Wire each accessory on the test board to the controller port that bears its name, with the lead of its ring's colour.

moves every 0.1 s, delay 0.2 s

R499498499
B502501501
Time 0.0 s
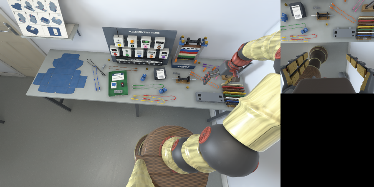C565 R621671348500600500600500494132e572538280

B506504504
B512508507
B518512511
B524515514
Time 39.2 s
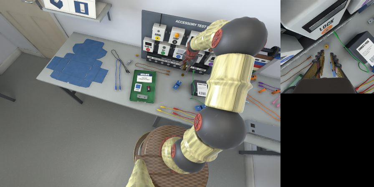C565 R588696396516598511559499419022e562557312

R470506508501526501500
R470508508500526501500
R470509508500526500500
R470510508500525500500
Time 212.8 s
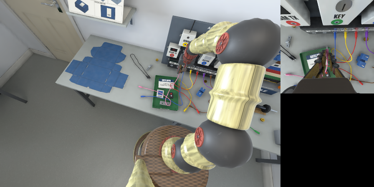C565 R578693388505598517595500469010e559552302

R506524520
R505518516
R502509510
hold
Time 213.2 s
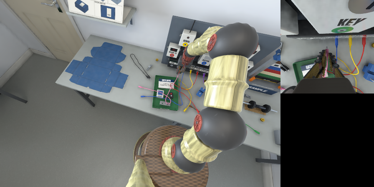C565 R582707397505599516595500468010e562562314

hold
hold
hold
hold
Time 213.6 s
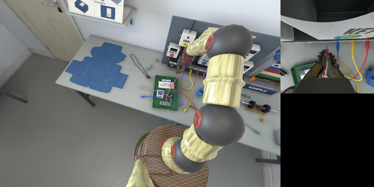C565 R582709399505598517595500469010e563565316

R500498500
R499498500
R499498500
hold
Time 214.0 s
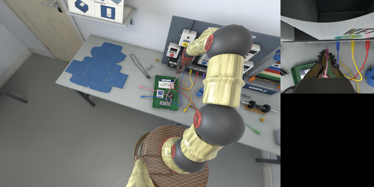C565 R582709400505598517595500469010e563565317

hold
hold
R498498503
R496497507
R495497509500499500500
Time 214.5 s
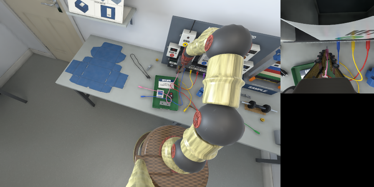C565 R582709400505598517595500469010e563565317

R496498509
R499498507
R501498505
R502497504
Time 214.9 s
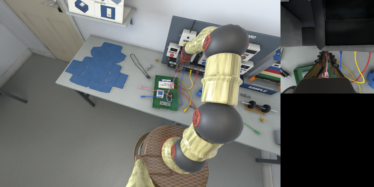C565 R580709404505598517595500469010e562566319

R502497505
hold
hold
hold
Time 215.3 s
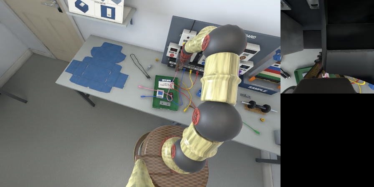C565 R580709405505599516595500469010e562567320

R502496505
R503496507502500499500
R503496509
R503496509503500499500
